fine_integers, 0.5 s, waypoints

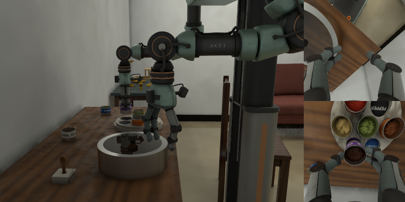R 355 -306 100, 0 0 -100, -5 100 0, 46, tips 0 -32 145, 12 31 146, -12 31 146. L 237 268 133, 0 -1 -100, -50 86 -1, 61, tips 0 40 145, 12 -39 146, -12 -38 146. Base. Camera 295 913 373, -5 -98 -21, -100 5 -1
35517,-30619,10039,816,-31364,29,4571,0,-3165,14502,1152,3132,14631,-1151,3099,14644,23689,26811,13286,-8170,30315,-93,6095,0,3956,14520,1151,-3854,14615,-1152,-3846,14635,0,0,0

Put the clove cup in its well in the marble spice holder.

35449,-30628,9416,828,-31342,27,3127,0,-1664,14078,1151,1846,14337,-1152,1827,14358,23715,26810,13278,-8169,30309,-103,6202,0,3980,14521,1151,-3882,14615,-1151,-3881,14638,10,-12,0
